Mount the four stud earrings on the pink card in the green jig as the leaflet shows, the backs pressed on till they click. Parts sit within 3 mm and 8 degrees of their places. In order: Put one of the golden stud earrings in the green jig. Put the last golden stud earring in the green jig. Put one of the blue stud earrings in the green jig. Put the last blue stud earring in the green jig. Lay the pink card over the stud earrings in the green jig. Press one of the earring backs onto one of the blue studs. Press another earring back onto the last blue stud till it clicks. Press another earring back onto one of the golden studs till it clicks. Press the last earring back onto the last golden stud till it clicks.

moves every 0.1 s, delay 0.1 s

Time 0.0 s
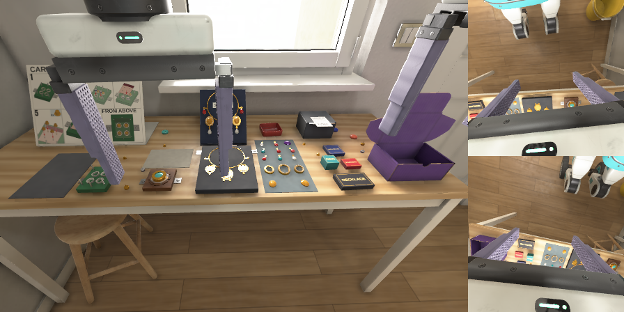C536 R573537317500600500401500489128e610485254 L479546302500600500401500489128e412492272

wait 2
R503499500500502500500
R506499499501505501500
R510498498501508501500
R514498497501511502500
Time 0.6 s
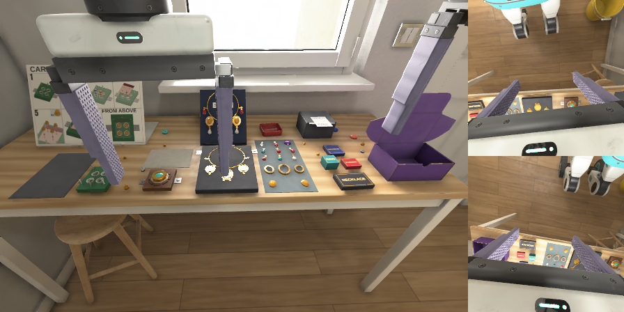C536 R575537317499600501400499496128e612486252 L479546302500600500401500489128e412492272

R518498497501514502500e508503486
R521499496502517503500e509503483
R523499494502519504500e511506481
R525500493501522505500e513509481
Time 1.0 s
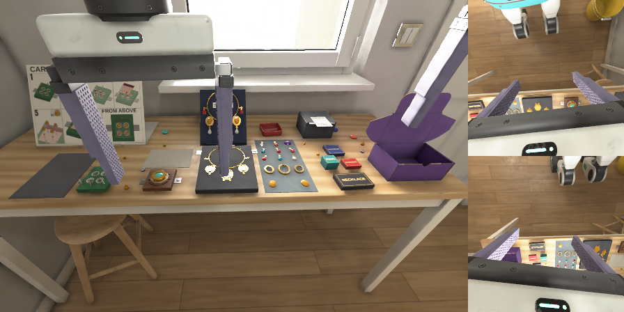C536 R583536315495600504402495517128e615487247 L479546302500600500401500489128e412492272

R526502492501524506500e514511480
R527504491500525507500e515514479
R526507490499527508500e516517479
R525510490498528509500e516520480
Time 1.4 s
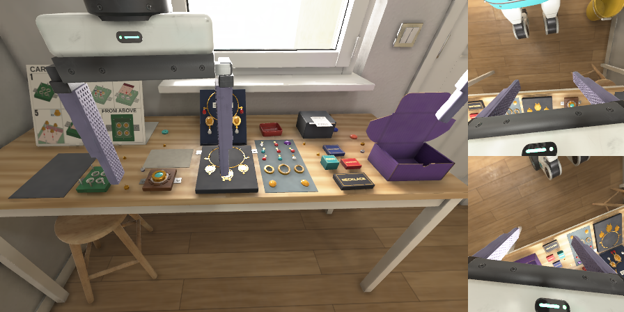C536 R596538311486599508419483556128e623494236 L479546302500600500401500489128e412492272

R522513490497528510500e516523481
R519516490496528512500e516525483
R515519492495528513500e515527485
R510521494493527513500e514530489
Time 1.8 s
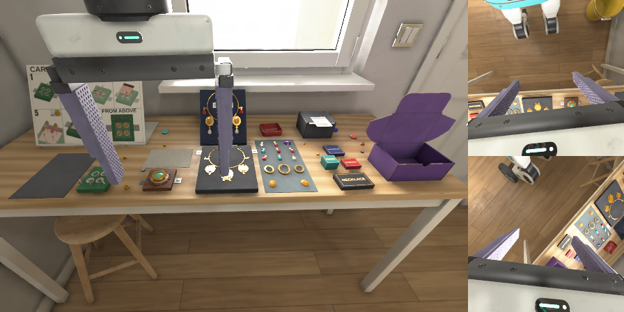C536 R604545307472595512453475585128e630506228 L479546302500600500401500489128e412492272

R505523495492525514500e513531493
R499524497490524514500e512532497
R494524500489522514500e510532502
R489524503488521513500e508530507
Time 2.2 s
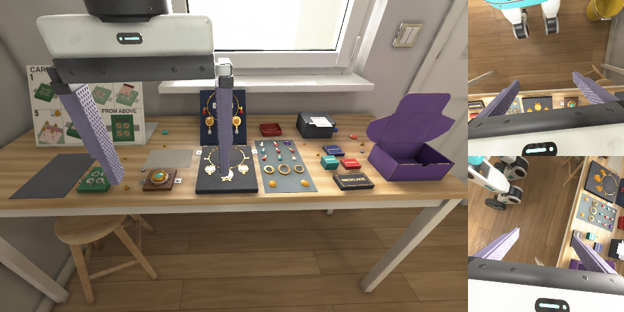C536 R604554306458590513488480597128e634516226 L479546302500600500401500489128e412492272

R484522504486519512500e507530511
R479520505486516511500e505527515
R476518507485515509500e504525517
R474515508485513508500e503524520
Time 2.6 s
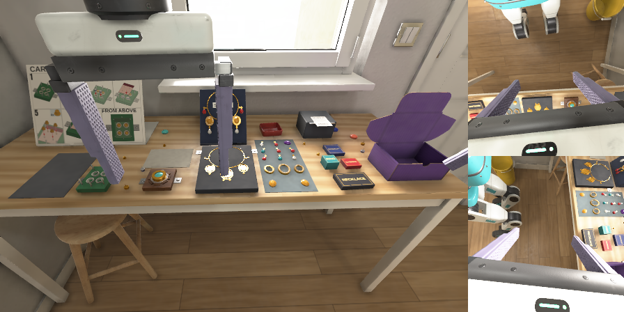C536 R597562308446583508516501599128e637528230 L479546302500600500401500489128e412492272

R472512508485512506500e501517522
R472511507485511504500e499512522
R472508507486510502500e498510522
R473506506487509501500e497508522
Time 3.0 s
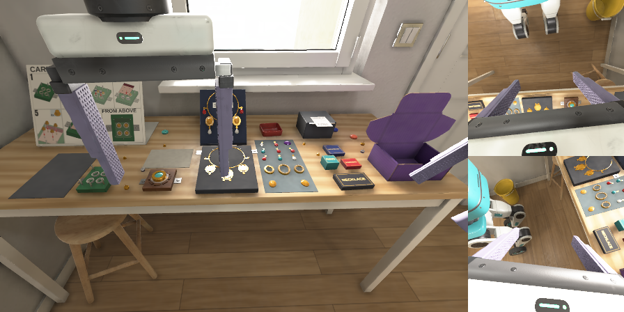C536 R583568312440580499534527590128e637538242 L479546302500600500401500489128e412492272

R475504505488508499500e496505522
R477503504489507498500e496499520 Le499498500
R479502503490507497500e495496518 Le500499499
R481501503490507496500e494495517
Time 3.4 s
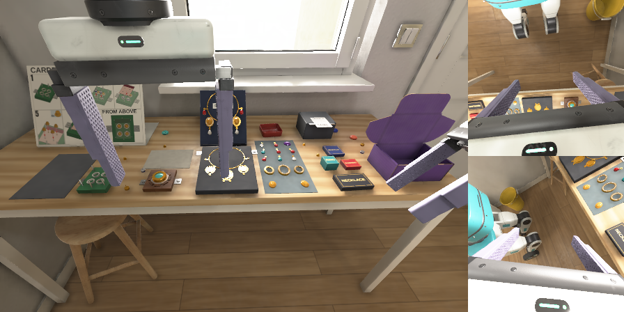C536 R573570313441580492545541580128e635539251 L479547302500600500401500489128e412492272

R484501502491506496500e494495515
R488500502493506496500e495494512
R490500501495505496500e496493510 Le500500499
R491500501496504496500e496494509
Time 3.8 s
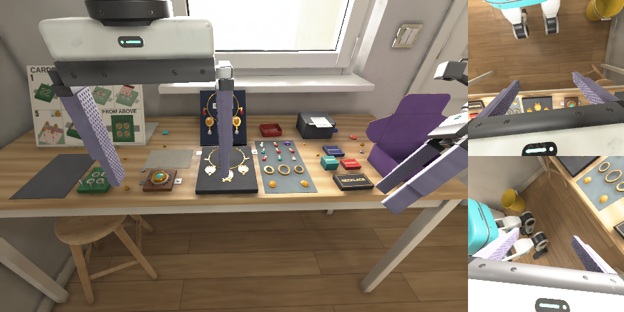C536 R567571314446583487554546570128e634536257 L479547302500600500401500489128e412492272

R493500501496504496500e497496507
R495500500497503497500e497495506
R497499500498502498500
hold
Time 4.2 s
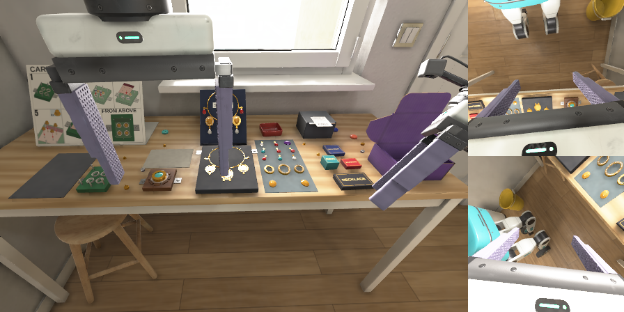C536 R565570315449585486559547566128e633534259 L479546302500600500401500489128e412492272

hold
hold
B503500498
B511500494
B522500488
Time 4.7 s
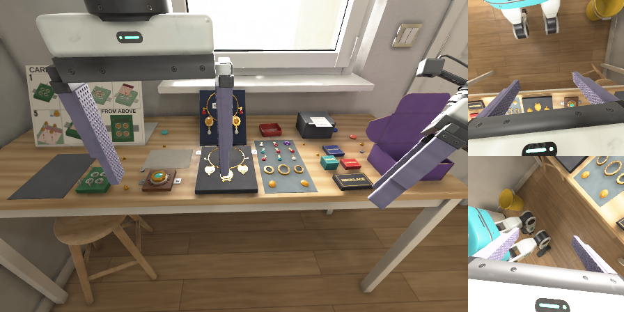C536 R565570315449585486560546565128e632534260 L479546303500600501401500489128e412492272

B533499483
B543499477
R501501500 B551499473
B557499469
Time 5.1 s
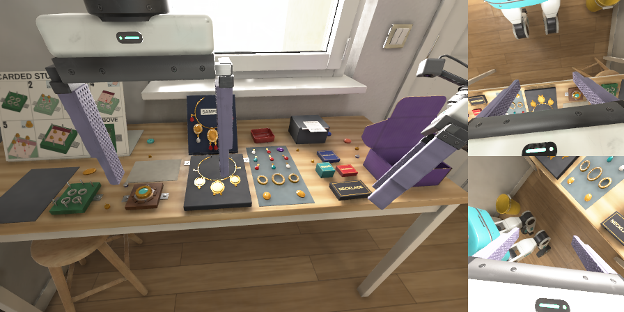C536 R565570315449585486560546565128e632534260 L479546302500600501401500489128e412492272

B562498466
B565498464
B567498464
L501500500 B566498464
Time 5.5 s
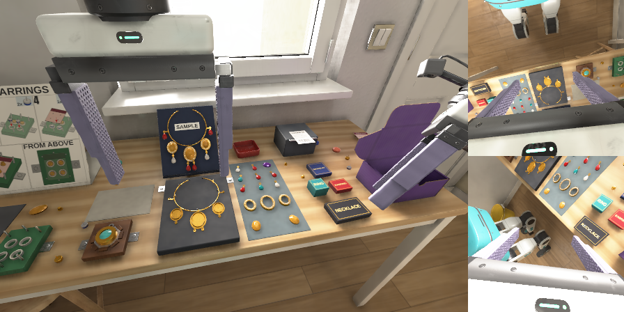C536 R565570314449585486560547565128e632534258 L479546302500600500401500489128e412492267

B564497465
B559498468
B553498471
B546499475
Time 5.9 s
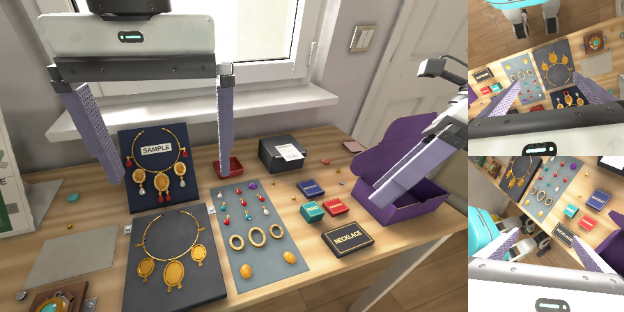C536 R565570314449585486560547565128e633534259 L480546302500600500401500489128e413491271

B537499480
B527500485
R499499499 L499499499 B516500491
B506500496
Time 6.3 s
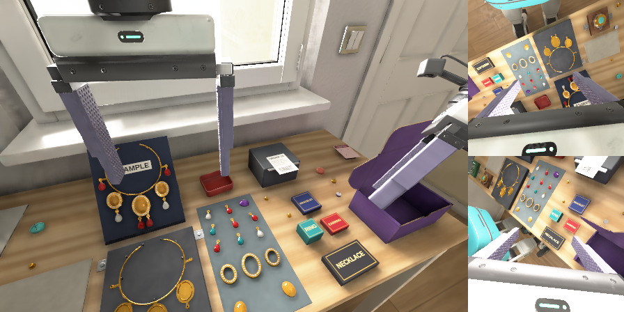C536 R565570314449585486560547565128e632534259 L480546302500600500401500489128e412491270

hold
L500500499
hold
hold
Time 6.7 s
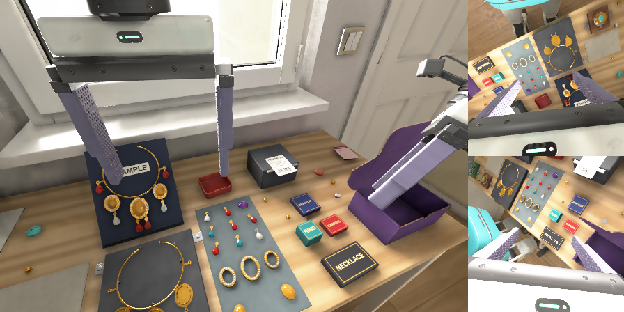C536 R565570314449585486560547565128e632534260 L479546302500600500401500489128e412492272

hold
R500500500500500500460
R499498501500500499460
R498496501500500498460
R497494502500500497500
R496492502500499496460
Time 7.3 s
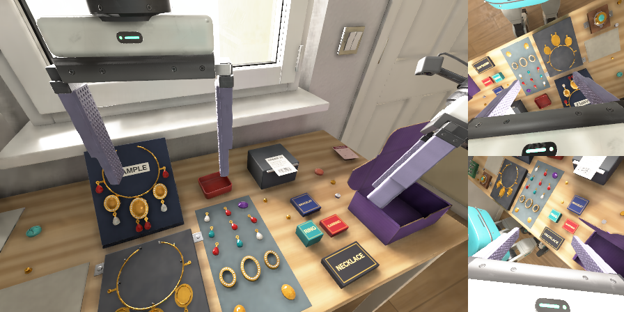C536 R564569315451586486561545565107e632533262 L479546302500600500401500489128e412492272

R495489503500499495460
R494487505501499494460
R492481509501499489460
R490476514501498484460
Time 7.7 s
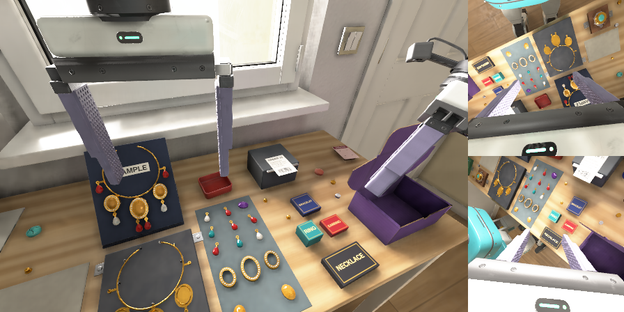C536 R562564317459590486563540567056e627528269 L479546302500600500401500489128e412492272

R493480522502496482477
R498488528502495481500
R504498532502495482500e467474526
R508505535503495482500e468472519
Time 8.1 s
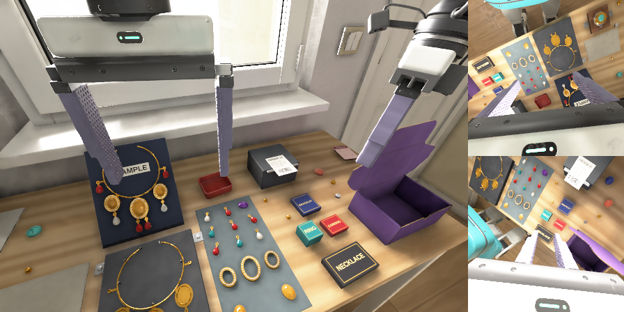C536 R560556327485598486567520571024e613517284 L479546302500600500401500489128e412492272

R512510539504494483500e469473514
R514516542504494485500e468477513
R516523543503497491500e473489514
R516529543502499496500
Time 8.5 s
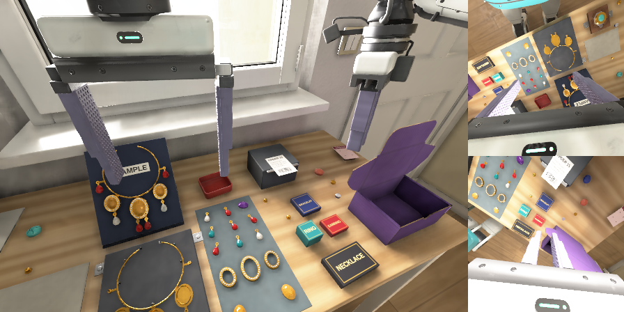C536 R565561344509599490564502577024e599508290 L479546302500600500401500489128e412492272

R517538538
R517545531
R516548523
R515548516
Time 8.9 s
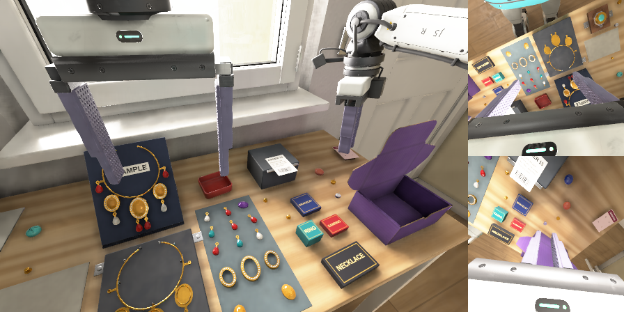C536 R571575357511599490564500577024e595514296 L479546302500600500401500489128e412491272

R513543511
R510537508
R506528505
R503520503
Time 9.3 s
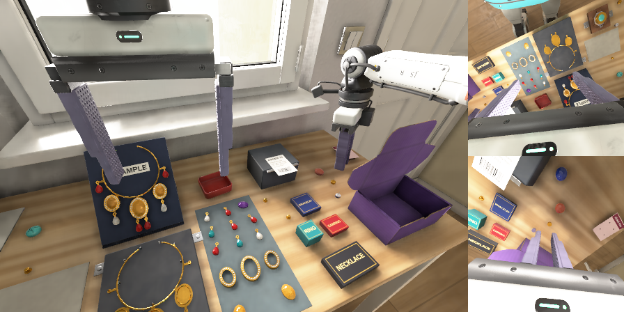C536 R577595363511599491564500577024e595525299 L479546302500600500401500489128e412492272

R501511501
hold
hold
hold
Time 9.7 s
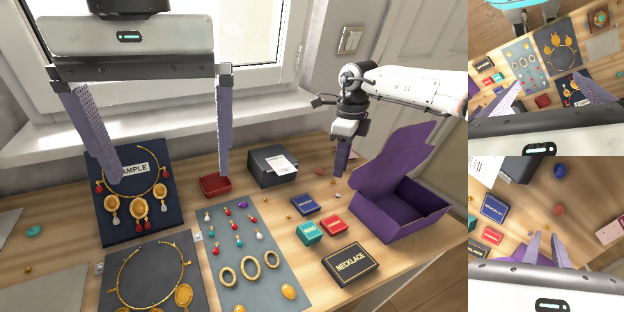C536 R577599363511599491564500577024e595526299 L479546302500600500401500489128e412492272

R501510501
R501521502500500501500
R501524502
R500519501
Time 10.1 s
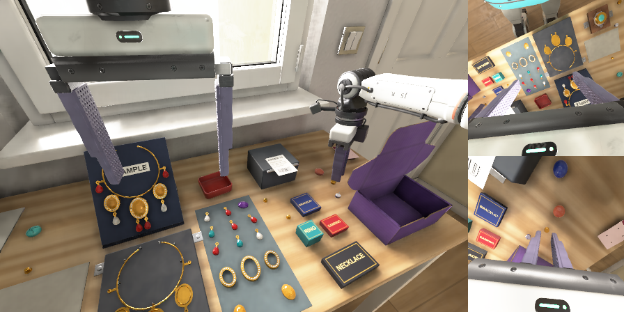C536 R578606364510599491564501577024e595529300 L479546302500600500401500489128e412492272

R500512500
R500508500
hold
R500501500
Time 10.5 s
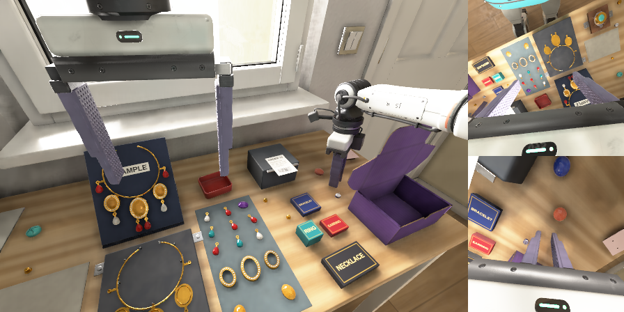C536 R578610364510599491564500577024e595531300 L479546302500600500401500489128e412492272

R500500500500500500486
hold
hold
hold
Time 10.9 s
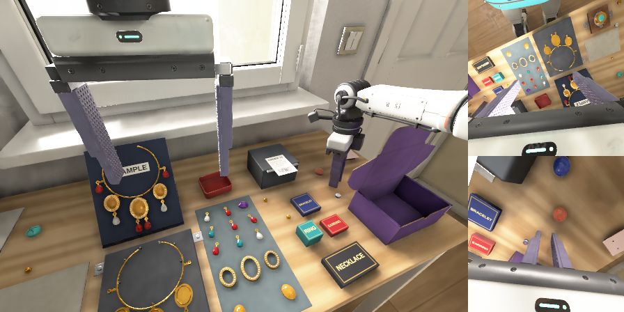C536 R578610364510599491564500577012e595531300 L479546302500600500401500489128e412492272

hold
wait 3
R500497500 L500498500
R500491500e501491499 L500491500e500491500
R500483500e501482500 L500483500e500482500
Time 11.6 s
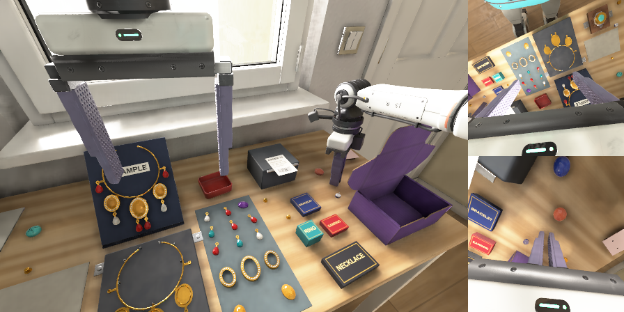C536 R578609364510599491564501577010e595531300 L479545302500600500401500489128e412492272

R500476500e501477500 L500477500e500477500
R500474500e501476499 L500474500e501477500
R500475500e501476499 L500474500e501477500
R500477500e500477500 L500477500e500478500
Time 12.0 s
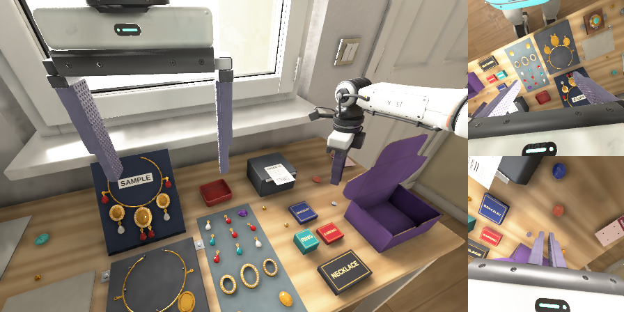C536 R578608364510599491564500577010e595532300 L479544303500600500401500489128e412493271

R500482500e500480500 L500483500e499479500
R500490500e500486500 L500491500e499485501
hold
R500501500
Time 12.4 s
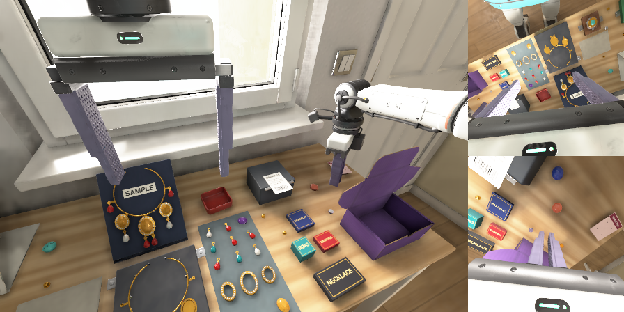C536 R578610364510599491564500577010e595531300 L479547303500600500401500489128e412492272

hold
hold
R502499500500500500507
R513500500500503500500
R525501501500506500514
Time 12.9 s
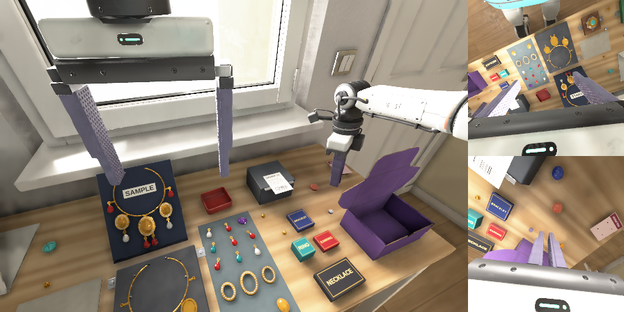C536 R578610364510599491564501577010e595531300 L479546302500600500401500489128e412492272

R536503501500510500500
R540504501500513500500
R537506501500513499500
R531508501501511499500
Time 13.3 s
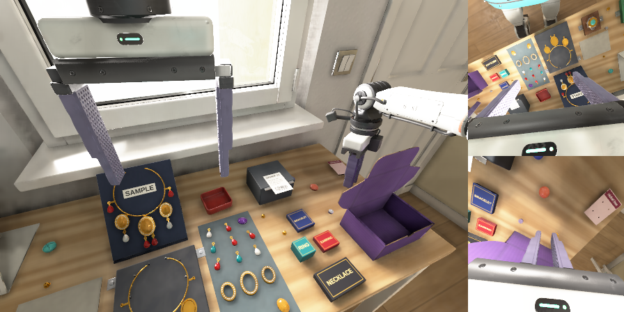C536 R594612364508599489576501565024e599534298 L479546302500600500401500489128e412492272

R520511501501507499500
R510512501500504500500
R503508500
hold
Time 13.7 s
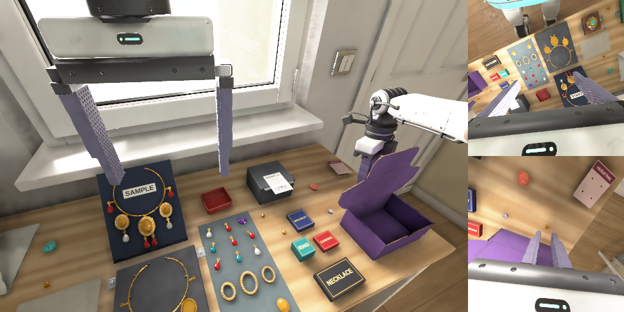C536 R601616365508599489582500558024e599537298 L479546302500600500401500489128e412492272

hold
hold
R502512500
R503523499
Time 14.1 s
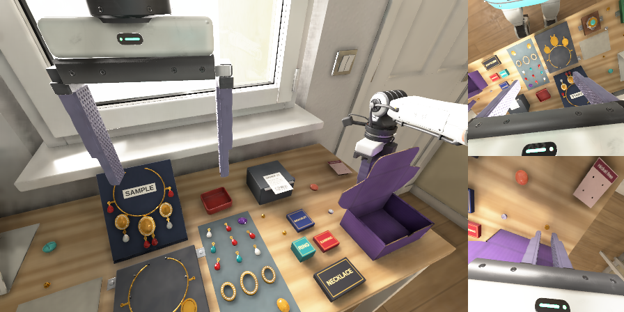C536 R601616364508599489582500558024e599537298 L479546302500600500401500489128e412492272

R502525499
R500519500
R500513501501500499500
R500508500
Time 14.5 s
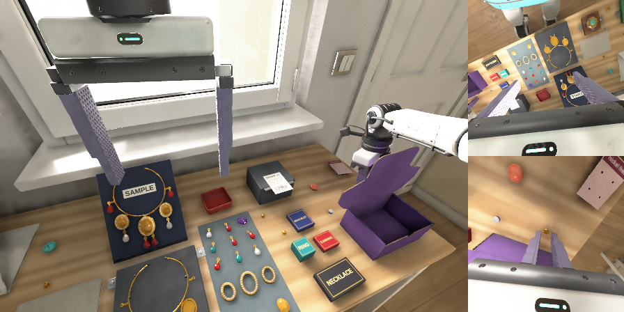C536 R602626364508599489582500558024e598542299 L479546302500600500401500489128e412492272

hold
hold
hold
R500500501500500500486
hold
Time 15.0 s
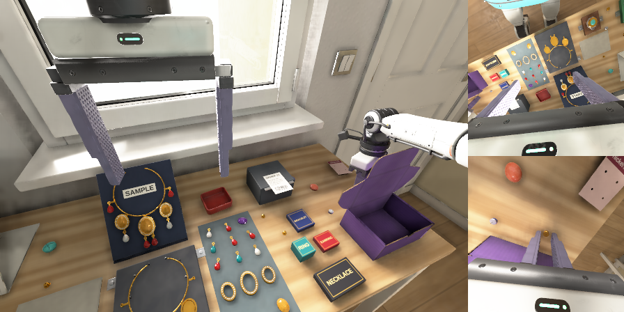C536 R602628364509599489582499558024e598543299 L479546302500600500401500489128e412492272

R500500500
hold
hold
hold
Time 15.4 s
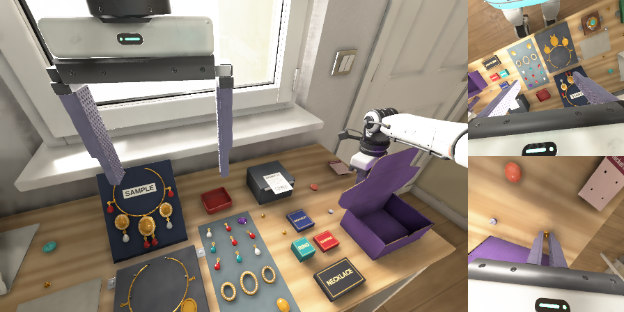C536 R602628364509599489582499558013e598543299 L479546302500600500401500489128e412492272

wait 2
R499485500
R497469499500499500500
R485460497500493500500
R472460494499487500500
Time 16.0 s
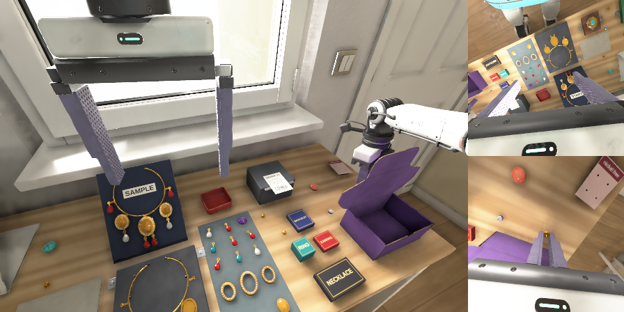C536 R599617364509599490579499561013e601536297 L479546302500600500401500489128e412492272

R462466492499484500500
R456472491499482500500e498480498
R455477491499481501500e495482499
R457479492499481501500
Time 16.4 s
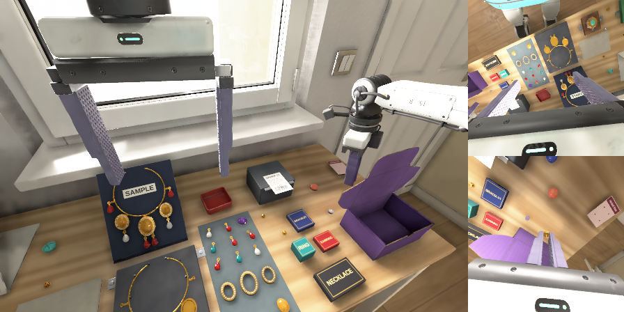C536 R584605361511599492563499578013e602529296 L479546302500600500401500489128e412492272

R459481492500482501500
R460481492500481501500
R461482492499481500500
R461484493499481500500
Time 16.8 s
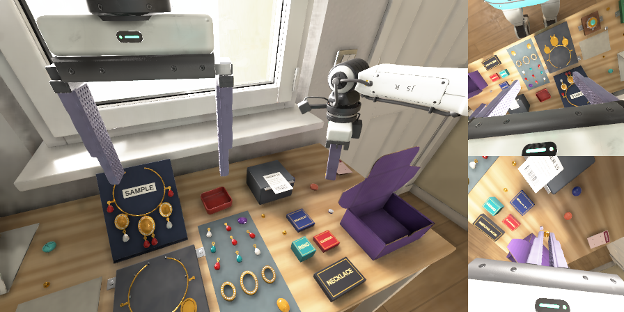C536 R564595357513599496535499594013e597522297 L479546302500600500401500489128e412492272

R460486493500481500500
R460488492500482501500
R459492492499482501500
R457495492499481500500e478494507
